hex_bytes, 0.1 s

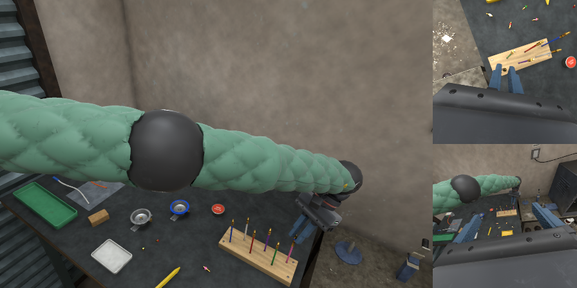R -15 167 33, 44 34 83, 89 -5 -45, 110. L 259 582 443, -44 87 -23, -47 -1 88, 15. Camera 727, 3 54 84, 100 -6 0

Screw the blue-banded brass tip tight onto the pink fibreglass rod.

8017FA7F280080080000080880080097F80759EDD5
